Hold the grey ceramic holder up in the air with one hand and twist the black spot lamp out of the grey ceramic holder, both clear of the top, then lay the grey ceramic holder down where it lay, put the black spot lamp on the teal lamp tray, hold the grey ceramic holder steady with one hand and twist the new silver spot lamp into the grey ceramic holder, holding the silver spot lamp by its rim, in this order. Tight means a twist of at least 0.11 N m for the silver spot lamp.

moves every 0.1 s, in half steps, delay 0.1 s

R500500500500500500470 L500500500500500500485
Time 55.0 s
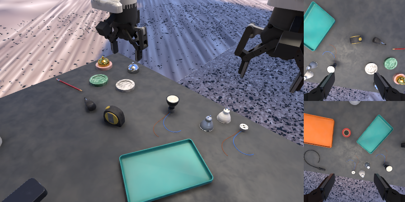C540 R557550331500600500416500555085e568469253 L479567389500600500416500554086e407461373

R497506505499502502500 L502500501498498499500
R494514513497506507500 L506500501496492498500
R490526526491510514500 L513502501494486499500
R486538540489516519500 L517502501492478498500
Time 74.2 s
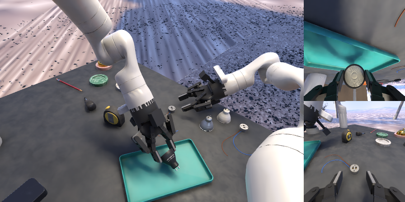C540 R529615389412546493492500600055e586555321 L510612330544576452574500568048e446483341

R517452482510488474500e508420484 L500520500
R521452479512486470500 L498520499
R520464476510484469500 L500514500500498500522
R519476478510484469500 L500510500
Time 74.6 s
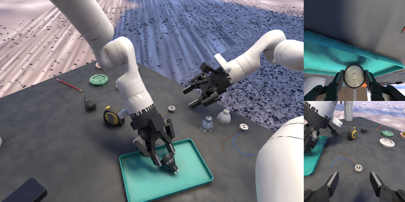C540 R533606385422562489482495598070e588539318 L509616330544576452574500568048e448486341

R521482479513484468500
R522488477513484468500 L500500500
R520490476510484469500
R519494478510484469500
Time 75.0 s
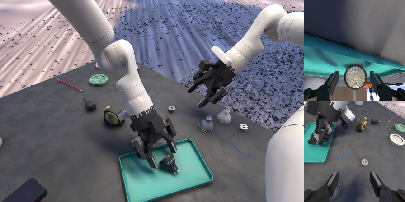C540 R537602381440579487469491595070e586522314 L509618330544576453573500568071e449487342

R521498479513484468500 L499498502
R522500477513484468500 L496492505
R524500478513484468500 L491484509
R521500479512484470500 L485472517
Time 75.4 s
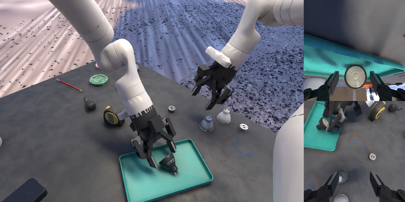C540 R542601376462592489455492589070e583508309 L509617331544576453573500568071e448487342

R521498479510484469500 L481462522
R521500479511484468500 L485452517
R518502480513486468500 L490452511
R516518481509488476500 L496460505
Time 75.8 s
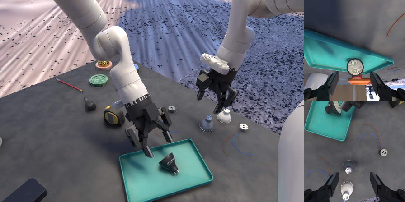C540 R547601371486599495443496582070e577495304 L506609334544576453573500568071e443480344

R512534488506490483500 L499474502e486486493
R508538493504496491500 L501488498e495496491
R501532498
R500520500
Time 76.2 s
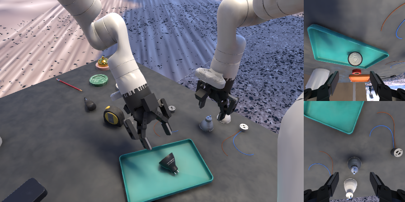C540 R550607368500600500437500578070e574491303 L505603335544576453573500568071e438476343

hold
L500500500
hold
hold
R500512500500498500492e507510503
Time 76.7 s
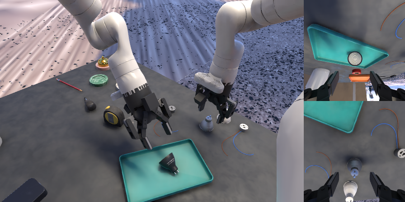C540 R550610368500600500438500578070e574492304 L505603335544576453573500568071e438476343

R500524500e509518509
R498538499
R499540502
R500536500
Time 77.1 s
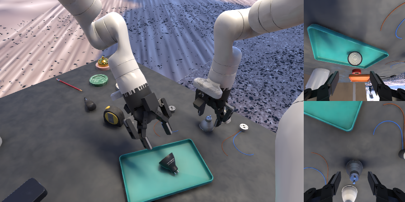C540 R550616368500600500437500578062e576495306 L505603335544576453573500568071e438476343

R501524503
R499518502
R501518498
hold
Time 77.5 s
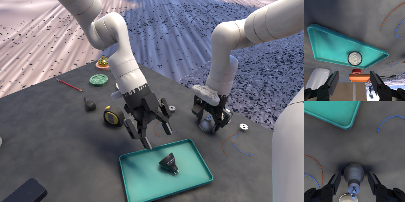C540 R550622368500600500437500578062e576498308 L505603335544576453573500568071e438476343

R500502500
R500500500500500500479
hold
hold
hold
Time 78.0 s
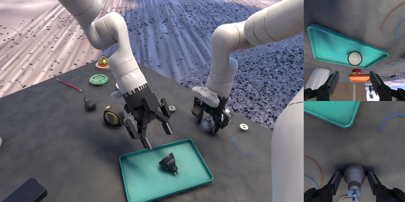C540 R550622368500600500437500578062e576499309 L505603335544576453573500568071e438476343

hold
hold
hold
R500500500500500500490
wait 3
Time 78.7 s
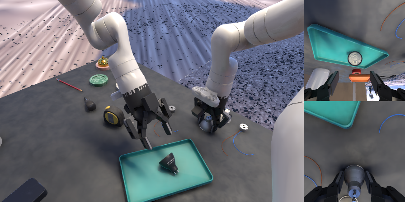C540 R550622368500600500437500578048e576499309 L505603335544576453573500568071e438476343

hold
hold
R500492500 L497498505497498501500
R500482500 L492498512492494503500
R501468503 L487496523485486508500
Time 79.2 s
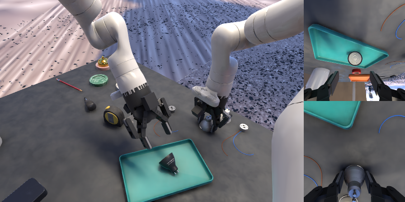C540 R550621368500600500437500578048e576499308 L505602336544576452572501569071e438476343

R499458502500500500500 L484496530480482510500
R495450502502498501500 L481494535477480511500
R489450506507496503500 L479494539474478512500
R478460509512496508500 L479494539474476512500
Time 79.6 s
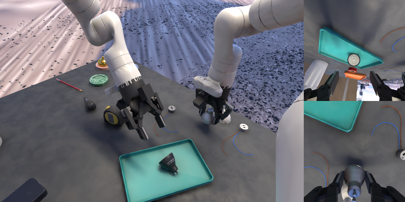C540 R549612369499600502436498577048e575493305 L501601342546571447561518577071e439477350

R471470515517494510500 L479494539474476512500
R465482514521492512500 L480494537474478512500
R466486517524494511500 L479494539474478512500
R464490516523494513500e524506467 L480494537474478512500
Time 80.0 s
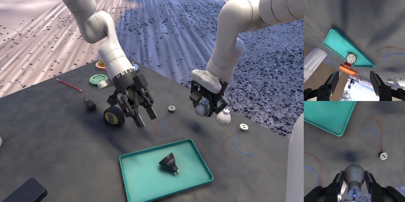C540 R541605372491598517433481572048e577489296 L496600352550564442541541581071e439480363

R464492516523492513500 L480492537474478512500
R464494516523492513500 L479494539474478512500e503516541
R465492519523492513500 L479494539474478512500
R466492517521492512500 L480494537474478512500
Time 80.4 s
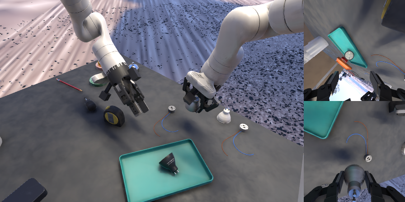C540 R533604376480593532432464563048e582491290 L491598361555558439522560577071e439483373

R464492516523492513500 L482492538474476512500
R462492515523492513500 L479494539474476512500
R465490514523492513500 L479494539475478510500
R466490515522494510500 L479494539475478510500
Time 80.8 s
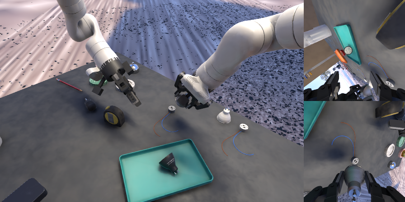C540 R526602379471585544432450553048e585493287 L487597368560552439505573568071e437484380

R466492517522494510500 L482492538474478512500
R462492515523492513500 L481494540474478512500
R465492514523492513500 L479494539474478512500
R469492514519494511500 L481494535477480511500
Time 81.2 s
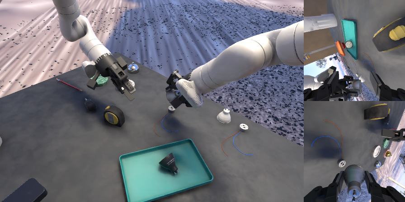C540 R517600383460572557435434538048e586495287 L482595378567545441485586549071e434488391

R468492511517492510500 L486494531481482509500e493510523
R468492511518492509500 L486496531481482509500
R467492513519494511500 L481496535477478511500
R466490515521494512500 L479494539476476513500
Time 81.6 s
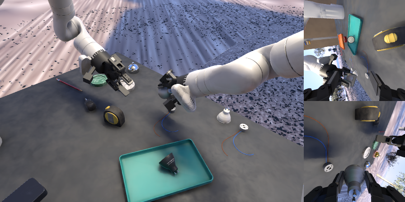C540 R510598386452562562438426526048e584493291 L479594384572542444473590534071e432489395

R470490517524494511500 L480492537474478512500
R463492513523492513500 L481492540475478510500
R466490517524492511500 L480494542475478510500
R466492515522492510500 L479494539474478512500
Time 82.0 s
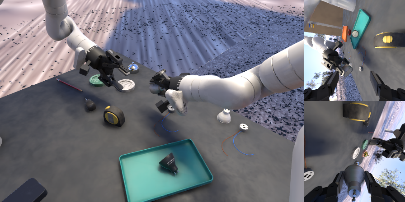C540 R503596389444546569444418510048e582496298 L474592393577539450461592510071e428490401

R466490515521494512500 L479496539476476513500
R465490514523494513500 L481494540476476513500
R462490515523492513500 L481492540475478510500e486504516
R465490514523492513500 L479494539475478510500
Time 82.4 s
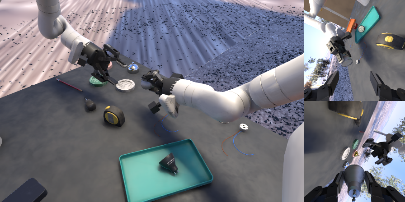C540 R495594392437529572452413493048e586508304 L470591402582538457452587485071e423491406

R466490515521492512500e521578521 L479496539474476512500
R465490514521492512500 L482494538476476513500
R465490514521492512500 L486494533477478511500
R467492513521494512500 L501496516481482509500
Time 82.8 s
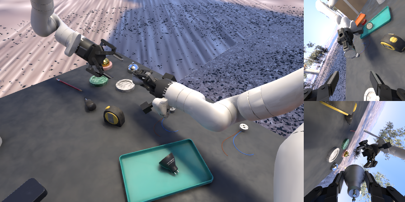C540 R486592396430510570462411474048e590528311 L465589411586538465450575458071e419490409

R472492513518494509500 L523498489489488506500
R478494509514496507500 L537500469
R487496505508498506500 L532500469
R490498502505498504500 L521500479500500500500
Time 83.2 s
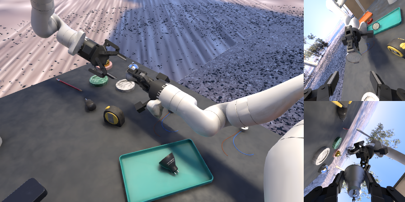C540 R481590398427498569468413464048e590537314 L470589408587538468450572451071e421489406

L510500489
hold
L500500500
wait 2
L507500494500500500492
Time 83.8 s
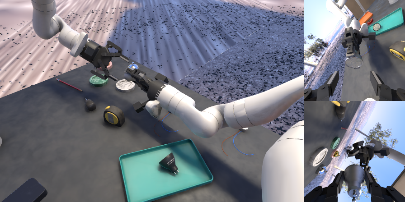C540 R481590398427497568469413462048e590540315 L472589405587538468450572451071e423488404

L515500487e514498484
L520500481e518498480
L520500481
L520500481
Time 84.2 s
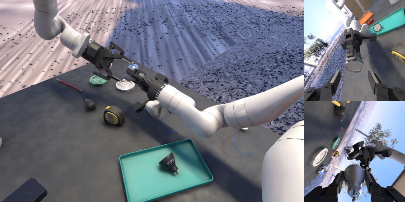C540 R481590398427497568469413462048e590540315 L476590403587538468450571451063e426488401

L517500484499500502500
L509500491
L504498497
hold
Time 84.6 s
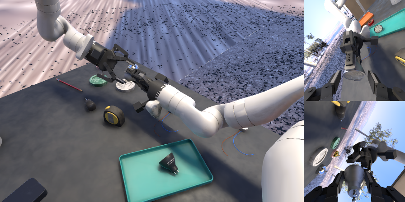C540 R481590398427497568469413462048e590540315 L478590400586539467450571451063e427487398

L500500500500500500479
hold
hold
hold
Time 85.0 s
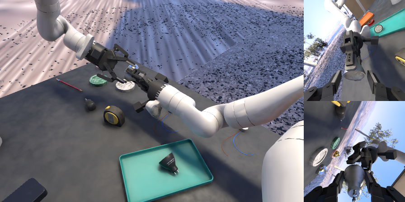C540 R481590398427497568469413462048e590540315 L478589400586539467450571451049e427487398

hold
hold
R500500500500500500514
L500500500501500498490
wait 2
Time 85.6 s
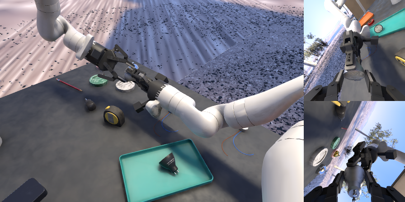C540 R481590398427497568469413462050e590540315 L478589400586539468450571451048e427487399

hold
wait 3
R505500494
R517500484
R532502473
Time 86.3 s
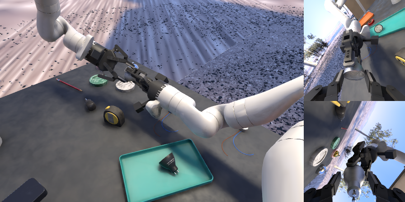C540 R481590398427497568469413462063e590540314 L478590400587538468450571451048e427487399

R545504461496500503500
R549506461488502507500 L502500501502502501500
R541506475476504513500 L504500500506504501500
R531508490470506517500 L511500496513510500500
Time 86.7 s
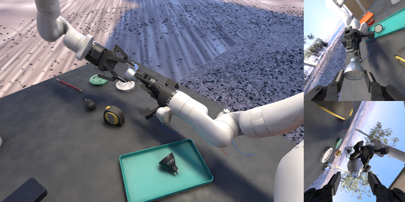C540 R490591390428498569471410467063e596537305 L478590400586539467450571451048e427487399

R527510495469506519500 L516502494522516501500
R527510495469506519500 L520502494526518501500
R525508494469506519500 L522502495529520500500
R527508495469506519500 L520502494530522501500
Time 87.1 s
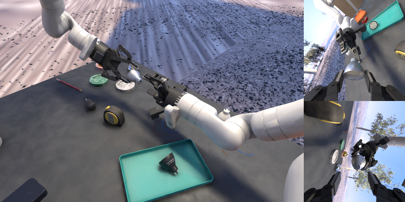C540 R497593388431505572483402490063e597532300 L482590399583544465445577468048e429485394

R524510496467506518500 L522502495530522501500
R526508497467508518500 L522504495530522501500
R527508495469506519500 L520502494530522501500e515488458
R527508495470506517500 L520500494530520501500
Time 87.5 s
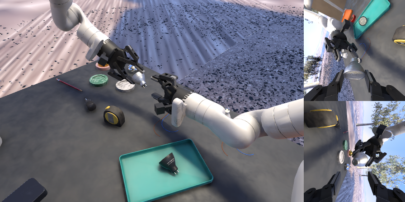C540 R503595387434515573499402519063e597524295 L487591398575554462442581500048e432481384

R524508496470506517500e505482476 L520502494528520502500
R522506495472506518500e505486476 L520504496526520501500
R524510496473506516500e498478486 L520502496526518501500
R520508496473504514500e491470496 L518502495526518501500
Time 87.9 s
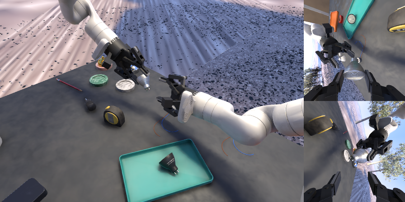C540 R509597386434522572513409540063e598519291 L492591397569562463443578526048e434479377

R521508497473504514500e479456508 L518502495526518501500
R520508494475504515500e467446524 L519502498524518500500
R520506496475506515500e458444533 L520502496524518500500
R521508497473506516500e455446534 L520502496526518501500
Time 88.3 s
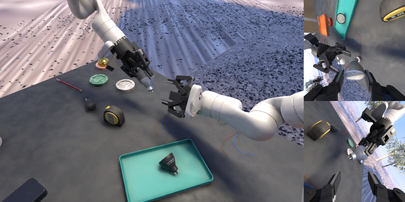C540 R513598385434528570523420555063e593512293 L495592396564569466448572546048e435478372

R520506496473504516500e453450535 L519502493526518501500
R520508494473504516500e453458535 L520500496527518499500
R520508496473506516500e453464538 L519502498527518499500
R521508497473506516500e453470538 L518502495526520501500
